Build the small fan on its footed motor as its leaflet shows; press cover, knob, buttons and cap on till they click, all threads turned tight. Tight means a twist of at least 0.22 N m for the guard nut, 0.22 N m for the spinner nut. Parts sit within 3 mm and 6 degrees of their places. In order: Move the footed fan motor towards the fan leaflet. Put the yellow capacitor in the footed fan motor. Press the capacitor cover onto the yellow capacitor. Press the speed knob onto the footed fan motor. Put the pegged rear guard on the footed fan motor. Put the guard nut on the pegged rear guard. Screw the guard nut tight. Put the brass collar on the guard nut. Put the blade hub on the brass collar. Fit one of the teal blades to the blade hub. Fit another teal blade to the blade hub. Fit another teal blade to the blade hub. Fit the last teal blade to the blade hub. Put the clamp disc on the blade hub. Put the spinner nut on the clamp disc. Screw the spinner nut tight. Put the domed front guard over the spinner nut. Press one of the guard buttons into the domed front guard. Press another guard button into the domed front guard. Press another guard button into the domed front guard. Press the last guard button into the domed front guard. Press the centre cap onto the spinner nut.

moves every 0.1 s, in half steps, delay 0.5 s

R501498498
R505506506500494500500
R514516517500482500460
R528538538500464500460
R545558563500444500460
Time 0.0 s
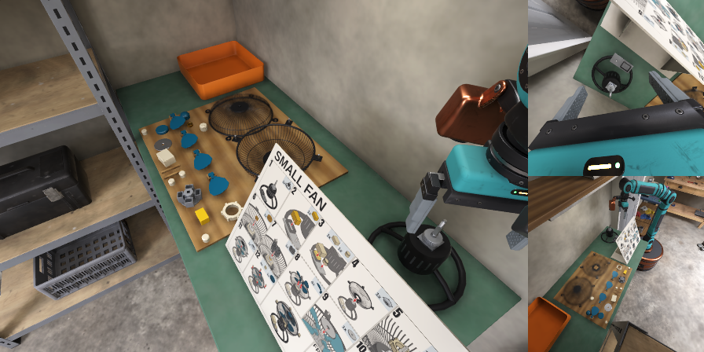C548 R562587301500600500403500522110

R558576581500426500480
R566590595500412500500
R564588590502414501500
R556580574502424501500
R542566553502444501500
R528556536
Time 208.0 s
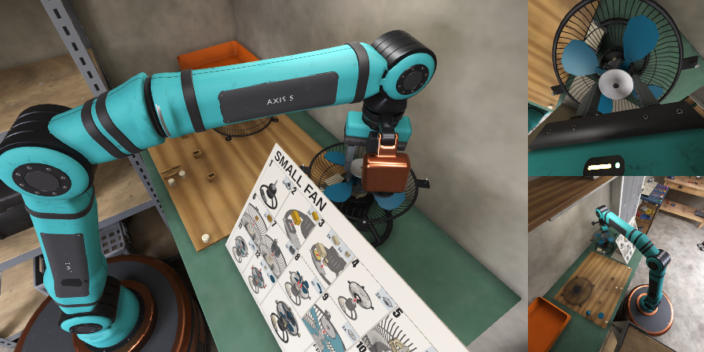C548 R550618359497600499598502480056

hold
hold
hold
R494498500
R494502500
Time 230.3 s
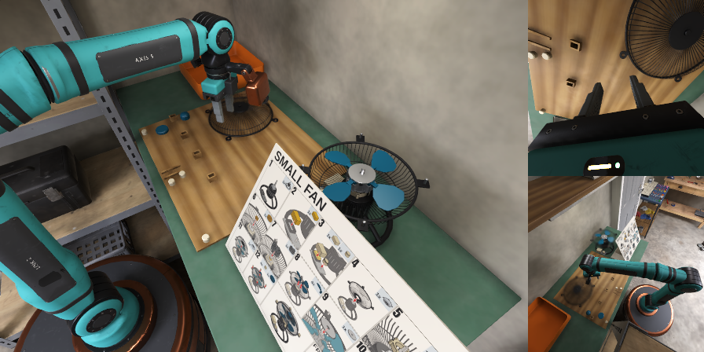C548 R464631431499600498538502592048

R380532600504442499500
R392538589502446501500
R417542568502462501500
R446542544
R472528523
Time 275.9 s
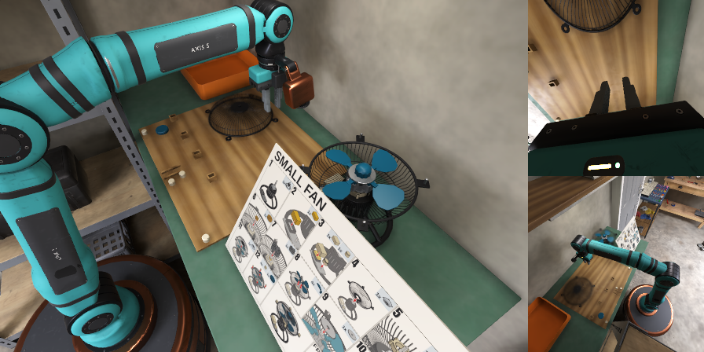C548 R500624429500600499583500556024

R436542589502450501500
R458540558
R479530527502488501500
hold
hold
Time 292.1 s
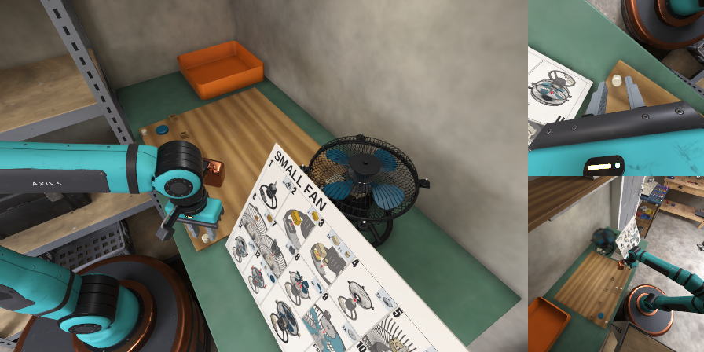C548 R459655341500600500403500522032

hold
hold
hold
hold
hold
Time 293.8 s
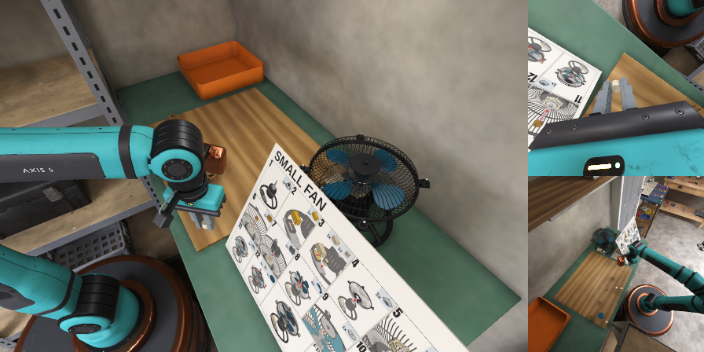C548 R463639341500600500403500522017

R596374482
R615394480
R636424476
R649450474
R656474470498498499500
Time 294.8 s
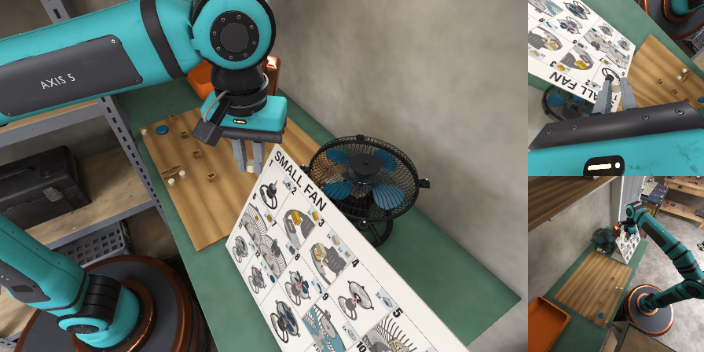C548 R496589335500600501402500521017

R620558479
R585582485500498500500
R545604491
R518614495
R504604499
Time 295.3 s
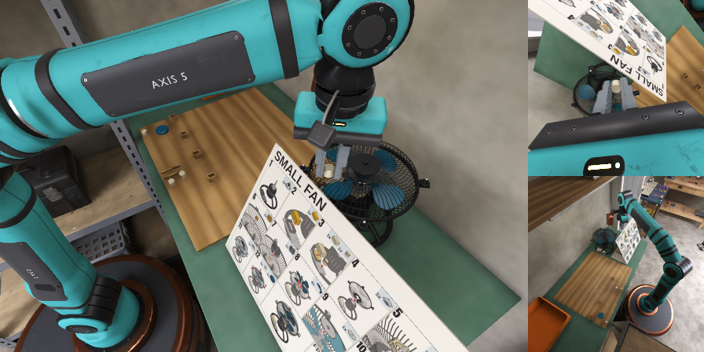C548 R527588329500600500402500521017

R500584500
R497558501
R497536501
R497518501
hold
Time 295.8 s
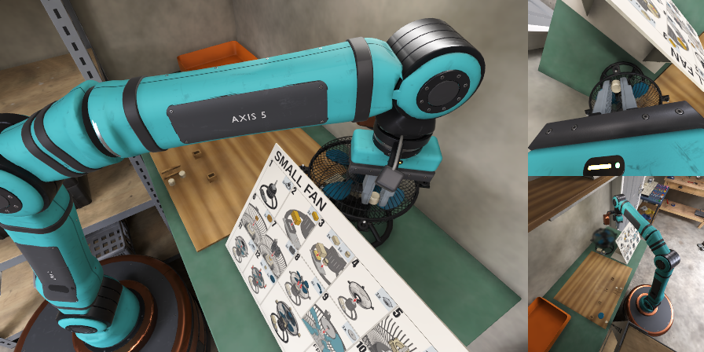C548 R544604326499600500402499520017

hold
hold
hold
hold
hold
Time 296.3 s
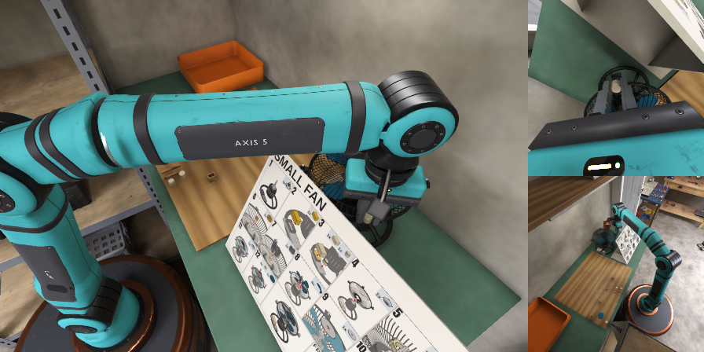C548 R544617326500600500402500520017

R496496501
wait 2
R495498503
R494498505
R494500505
hold
R496500501
R496504501
R496508501
R497512501
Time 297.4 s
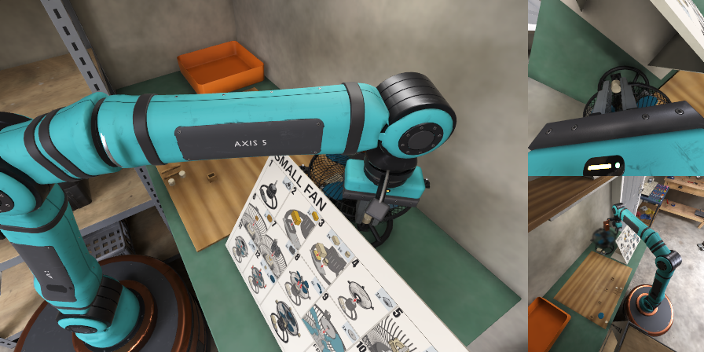C548 R544617327500600500402500520017

R497512501
R497508501
R497508501
R497512501
hold
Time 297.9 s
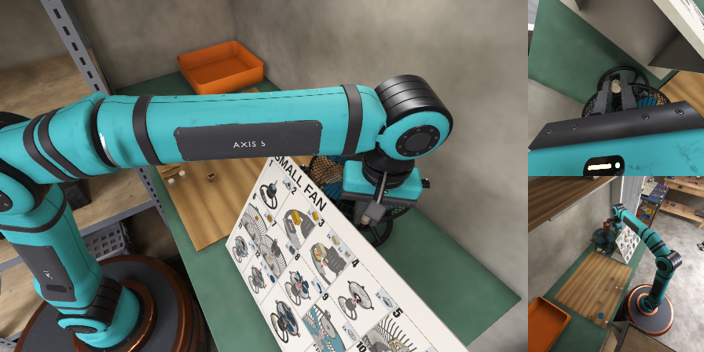C548 R544618327500600500402500520017

R497498501500500500500
hold
hold
hold
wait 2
R496496501
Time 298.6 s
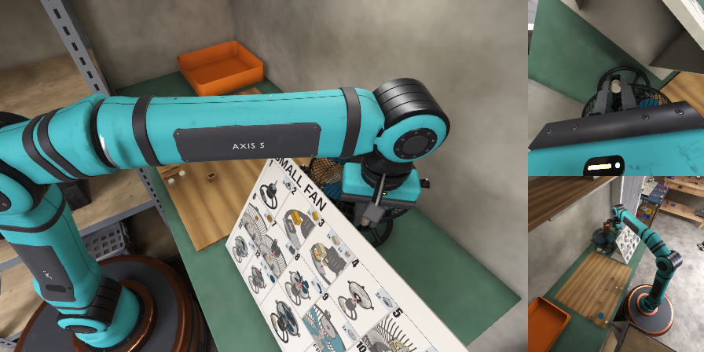C548 R544619327500600500402500520017

R496494501
hold
R496496501
R497500501
R498504499
R498506499
R497508501
R497510501
R497512501
R497512501499500502500
R497498501500500500500
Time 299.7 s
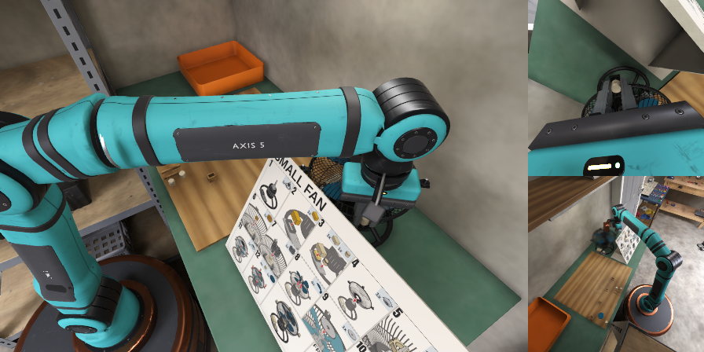C548 R544619327500600500402500520017

hold
hold
R496496501500500500500
hold
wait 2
R496494501
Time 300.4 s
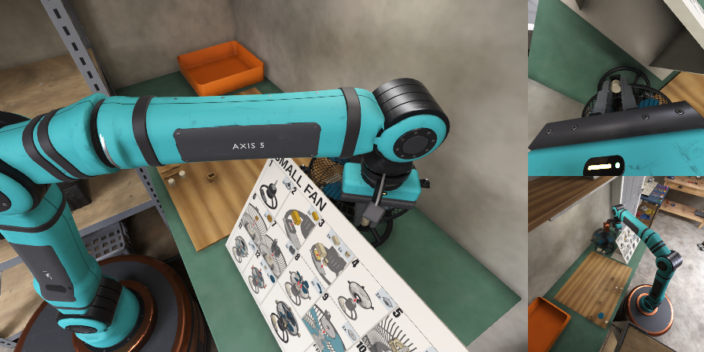C548 R544619327501600500402501520017

R496492501
R496490501
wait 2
R500498500
R498502499
R498504499
R497506501
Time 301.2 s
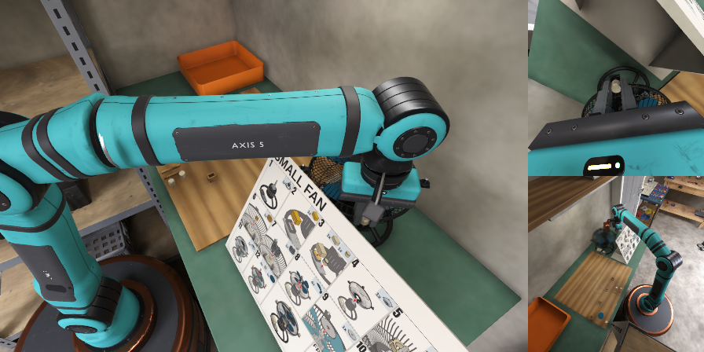C548 R544619327501600500402501520017

R497504501
R497506501
R497510501
hold
R497512501499500502500
hold
R497498501500500500500
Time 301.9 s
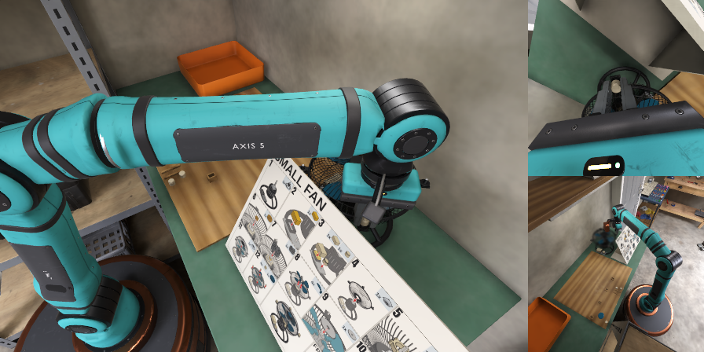C548 R544619327501600500402501520017

hold
hold
R496490501500500500500
hold
hold
hold
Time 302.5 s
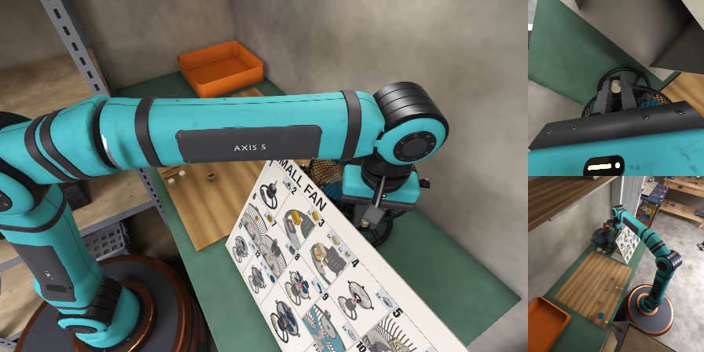C548 R544620327500600500402500520017

R497498501
R497502501
R497504501
R497506501
R496506501
R496506501
R496506501
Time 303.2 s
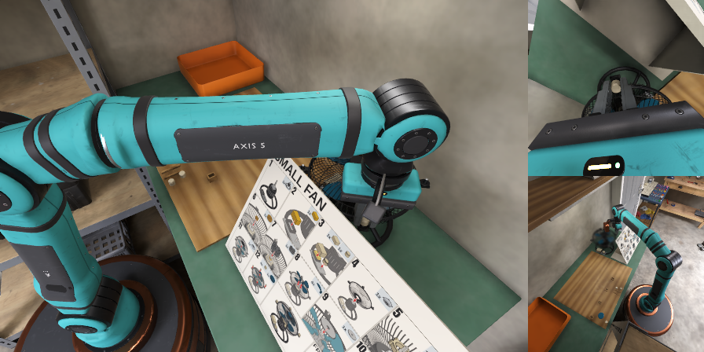C548 R544619327500600500402500520017

R497506501
R497506501
hold
hold
hold
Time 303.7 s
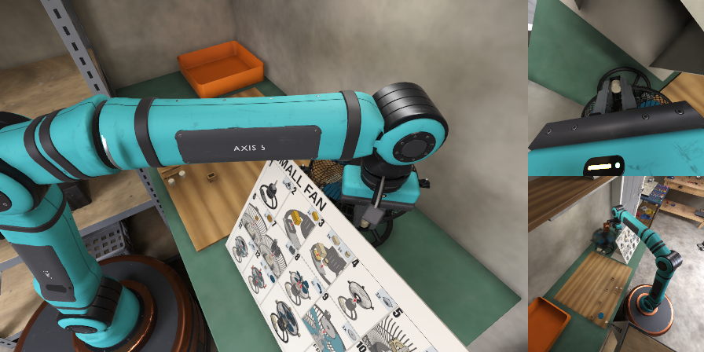C548 R544621327500600500402500520017

hold
hold
hold
R498504499
R497498501
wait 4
R497502501
R497506501
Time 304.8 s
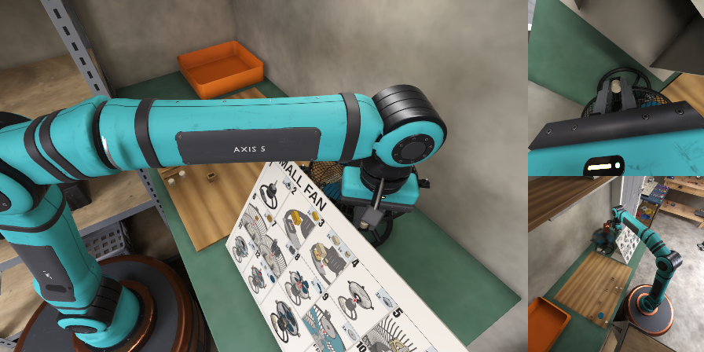C548 R544621327500600500402500520017

R497510501
R497512501
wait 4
R497506501
R497500501
R497498501
R497496501
hold
hold
R497496501501500498510
hold
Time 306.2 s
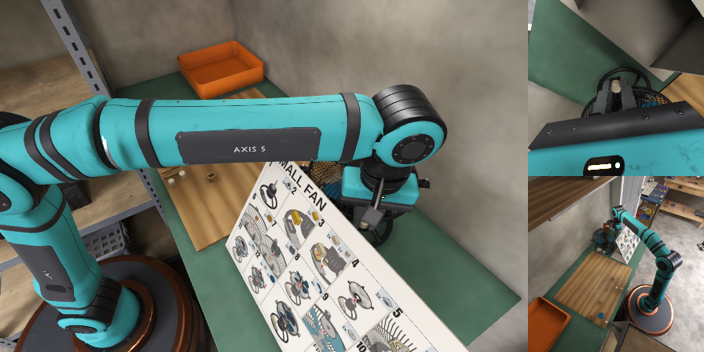C548 R544621327500600500402500520017

hold
hold
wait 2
R496478501
R494458505
R488438519
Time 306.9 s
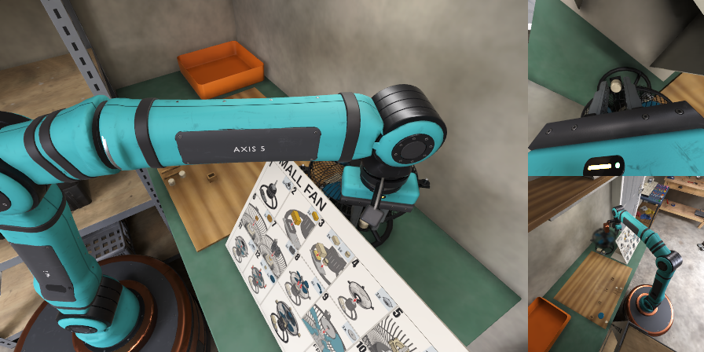C548 R544621327501600500402501520027

R478430543500498500500
R461432578500496500500
R445442608500494500500
R431450631500494500500
R420460638500492500505
R407472634500492500500
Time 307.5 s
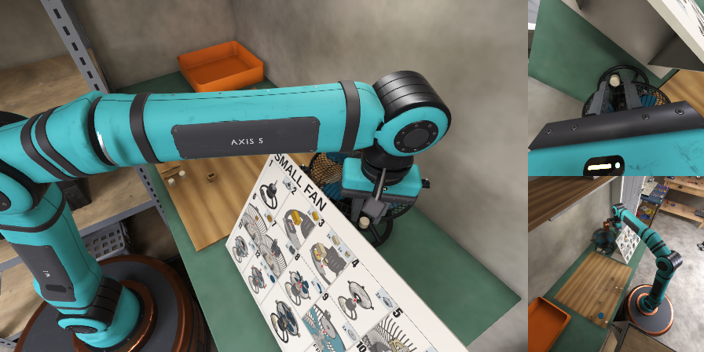C548 R543616328501600500402501520027

R389486624500492500500
R372508606500492500500
R359524587502492501500
R351542566502492501500
R348552550502492501500
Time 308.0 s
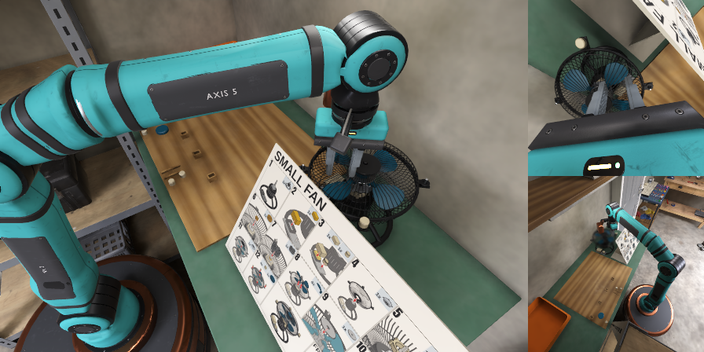C548 R532606350501600500401501516032

R346560541502492501500
R346562537502492501500
R346562535502492501500
R346562535502492501500
R346562535499492502500
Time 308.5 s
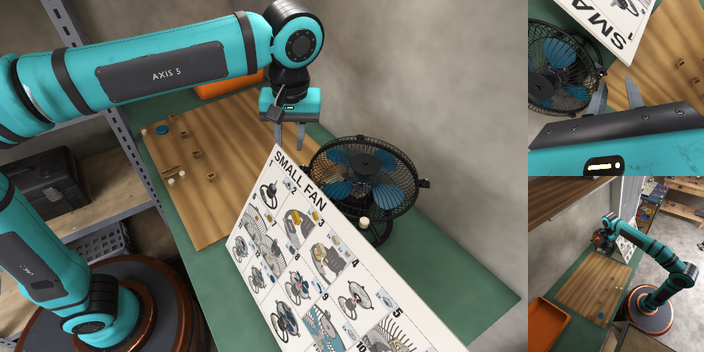C548 R508609369501600499401501510032

R346562535499492502500
R346562535501492503500
R346562535502494501500
R346562535502494501500
R348564536502494501500
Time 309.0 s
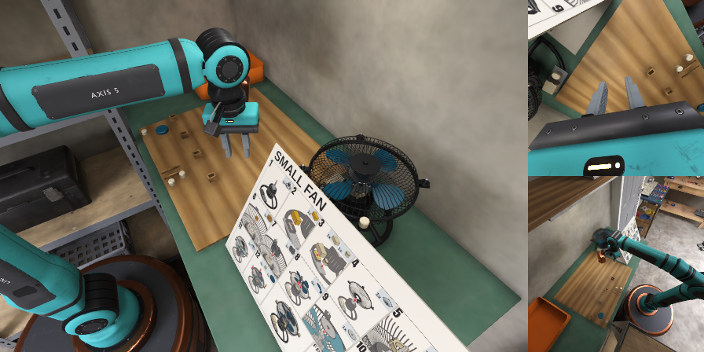C548 R478621376501600500400501505032

R358566532502492501500
R373568529
R405562520501494503500
R439554512
R468534507
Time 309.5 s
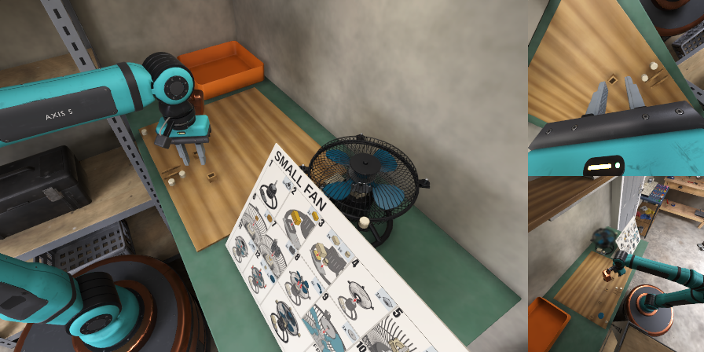C548 R448634384501600499400501500032

R487518502
hold
hold
hold
hold
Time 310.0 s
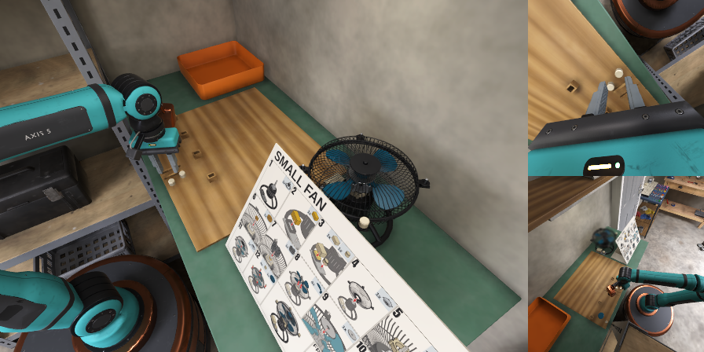C548 R428646388501600499400501496032

hold
hold
R499500497
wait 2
R499510497
R499522497
R499540496
R499550497
R499550497
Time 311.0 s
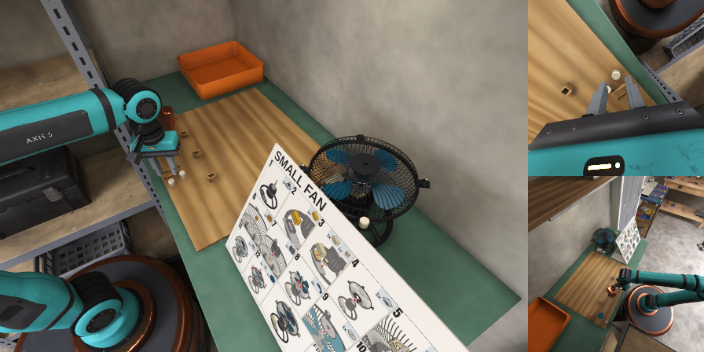C548 R427648389500600500400500496032

R499542497
R499526497
hold
hold
hold
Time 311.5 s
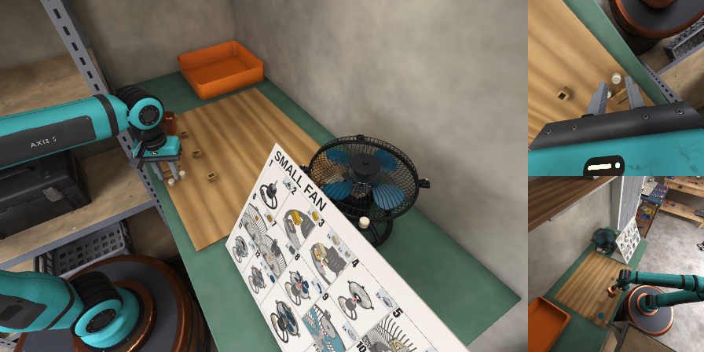C548 R427653388500600500400500496032

R498498499501500498468
hold
hold
hold
hold
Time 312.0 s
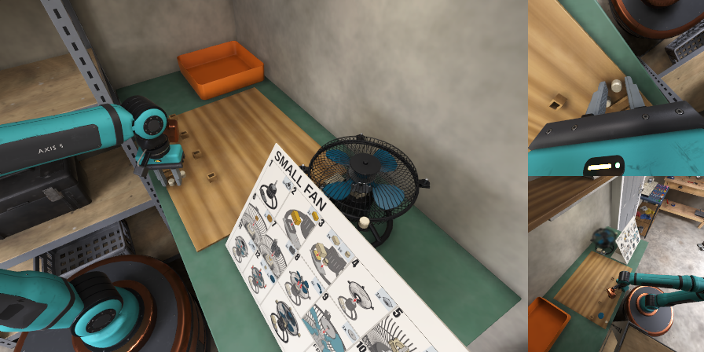C548 R428658388500600500400500496032

hold
R499480497
R503460497500502500500
R523430493500516500500
R549412486500532500500
R580398479500554500500
R605396473500568500500
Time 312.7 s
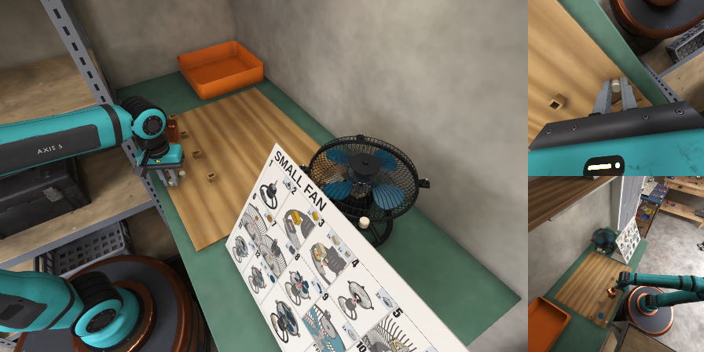C548 R428658388501600500400501496017

R619394469500576500500
R626394467500580500500
R629394465498580499500
R629396465498582499500
R633402465498582499500
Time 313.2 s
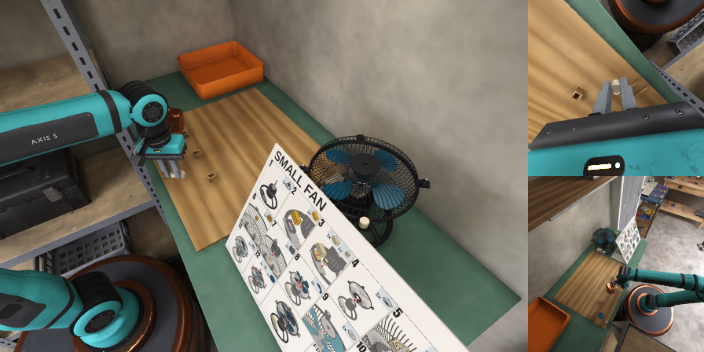C548 R433646387500600500400500509017

R637412464499584497500
R644424462499584497500
R651438460498586499500
R658456460498584499500
R660472459500584500500
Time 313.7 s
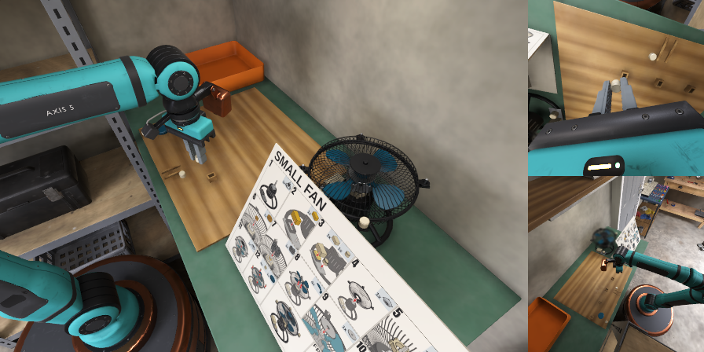C548 R457626381500600501419499558017

R658486460499582497500
R649496461499580497500
R628504467499568497500
R603512474500552500500
R569522482500532500500
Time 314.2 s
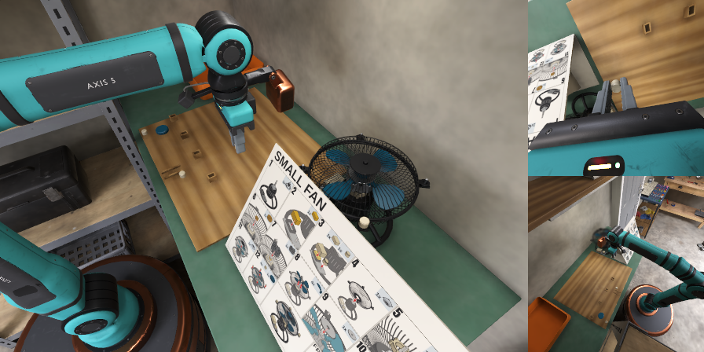C548 R485612373500600501463499593017

R538530491
R516530497
R503524499
R498514499
hold
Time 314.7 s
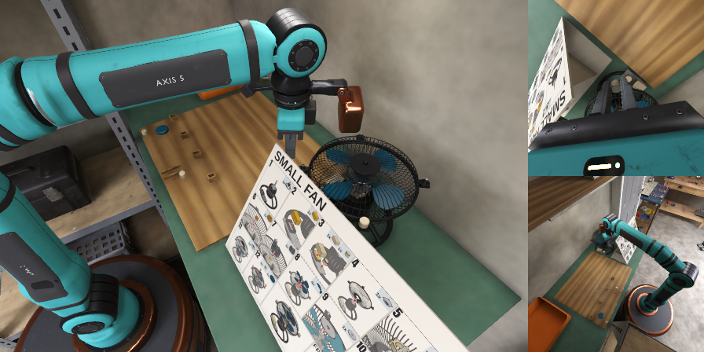C548 R513611366500600500513500599017

hold
hold
hold
hold
hold
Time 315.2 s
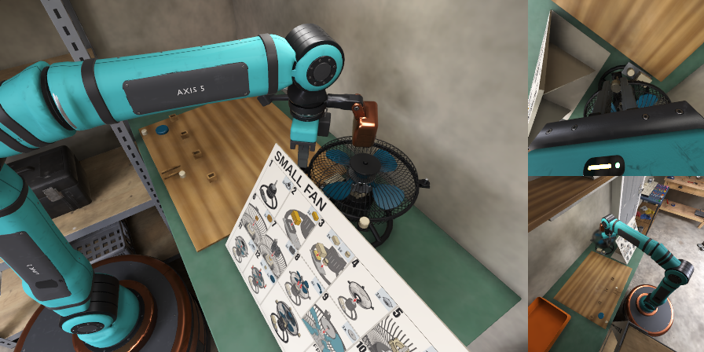C548 R518616365500600500520500598017

R497498501
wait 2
R497498501
R497498503
hold
R497498503
R497500501
R497506501
R497510501
R497512501
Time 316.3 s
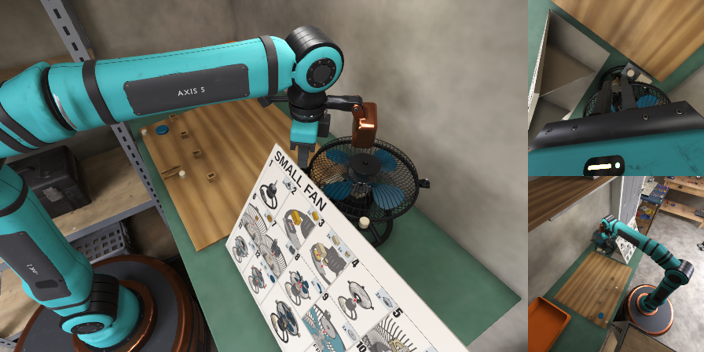C548 R518617365500600500519500598017

R496512499
R496510499
R496508499
R497506501
R497506501
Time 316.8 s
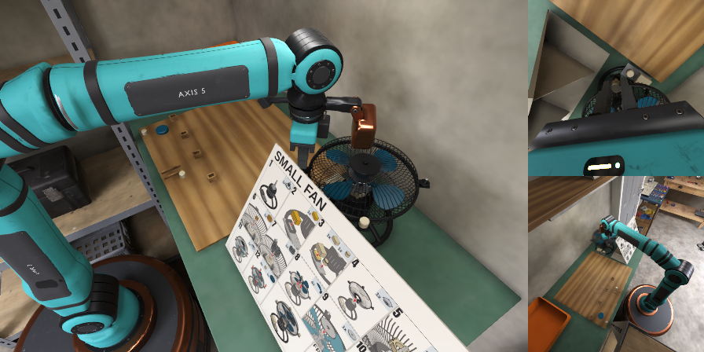C548 R518618366500600500519500598017

R497506501
hold
hold
hold
R498502499
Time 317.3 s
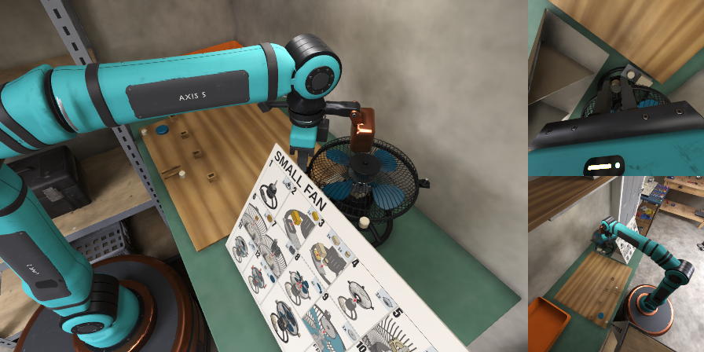C548 R518620366500600500519500598017

R498508499
R498510499
R498512499
hold
hold
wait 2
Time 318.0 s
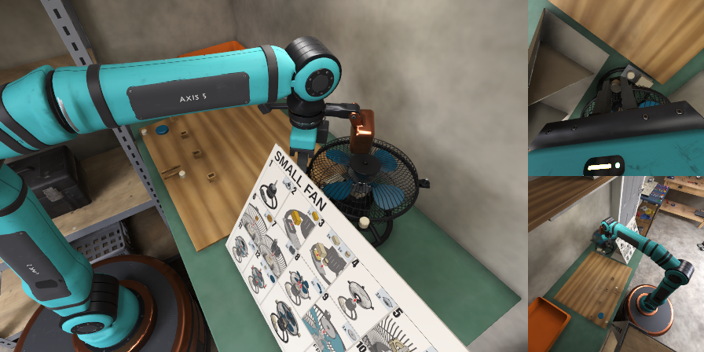C548 R518621366500600500519500598017

R496504501
R496498501
R496496501
R496494501
hold
hold
R496494499500500500510
hold
hold
R497496501
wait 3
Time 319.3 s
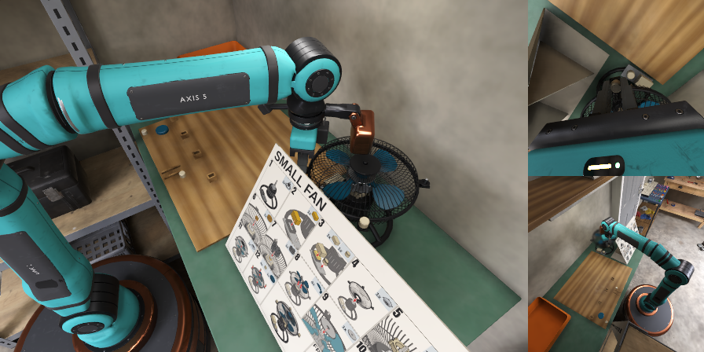C548 R518621366500600500520500598018

R498478499
R494460500
R484448503498492499500
R468448509498480499505
R437462520496456499500
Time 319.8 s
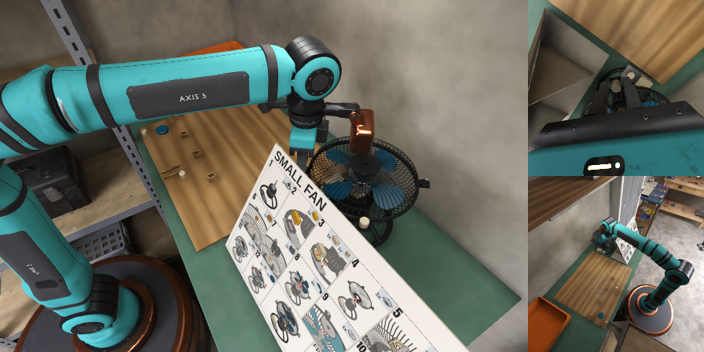C548 R518621366500600500519500598027

R406476531494432498500
R373490544490410499500
R354498550490396499500
R345508553490388499500
R343520553489384501500
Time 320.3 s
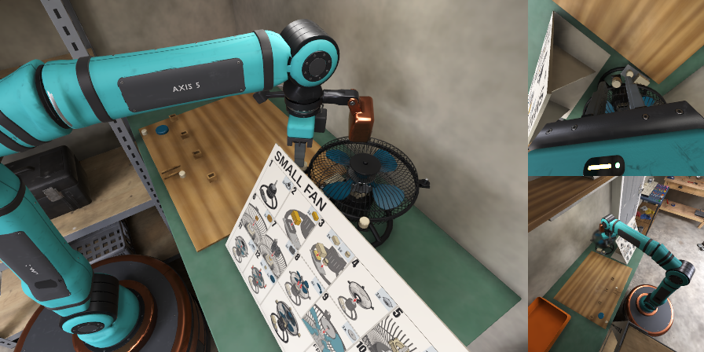C548 R516614366500600500514500599032

R343534553488382505500
R345548552485380508500
R350562549484380510500
R355572548484380512500
R357580547484382512500
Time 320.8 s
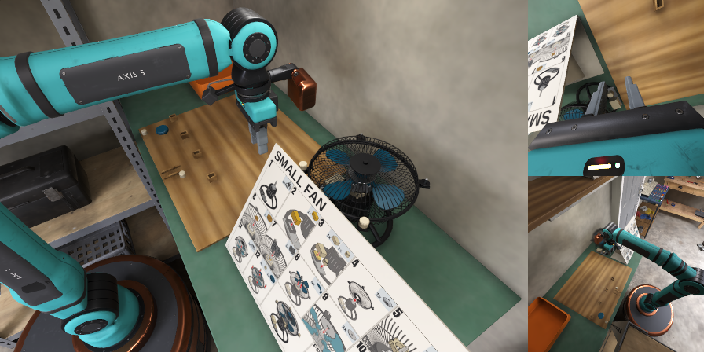C548 R491613375503600494453507588032

R361584546484384512500
R371582543484388512500
R383578538486394510500
R408566532489414509500
R429556524491438508500
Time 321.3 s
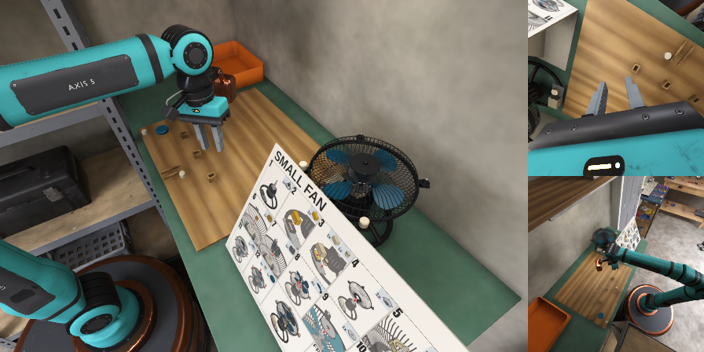C548 R462623385506599487404509526032

R453550516496466505500
R469546511
R482534505
hold
R496506501500500500500
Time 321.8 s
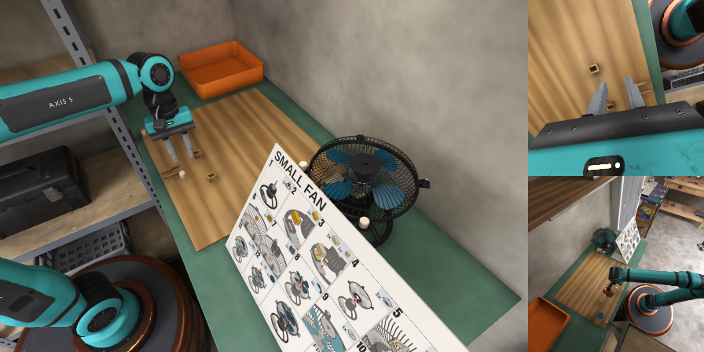C548 R439638393511598483410503456032

hold
hold
hold
hold
hold
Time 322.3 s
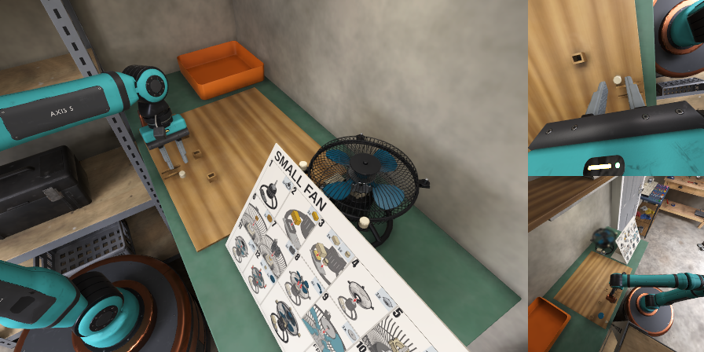C548 R434646395511598483415500447032

R501498498
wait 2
R499510496
R499524496
R499542496
R499552496
R501550498
R499542497
R499526497
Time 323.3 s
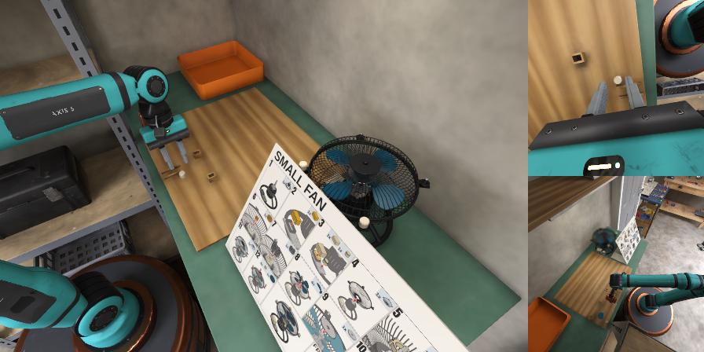C548 R434647395511598482415500447032

hold
hold
R498500499
R498498499500500500468
hold
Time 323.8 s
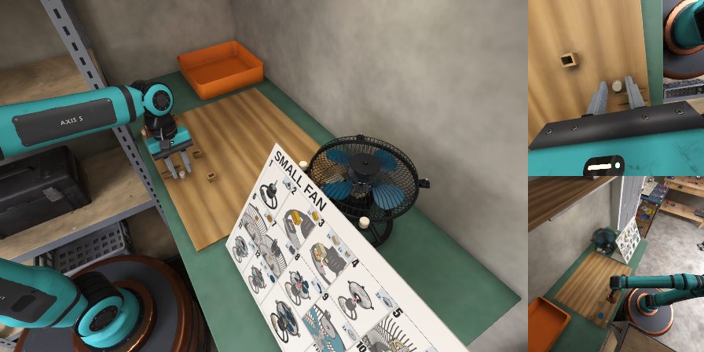C548 R435656394511598482415500447032

hold
hold
hold
hold
R501482498
R505462497
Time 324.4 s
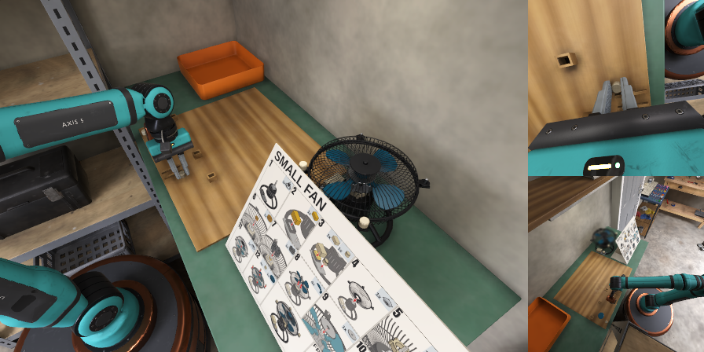C548 R435657394511598482415500447017

R525440495502498501500
R549428490500494500500
R585426483500490500500
R614428478500488500500
R634430473500486500500
R643432472499486497500
R648432471499486497500
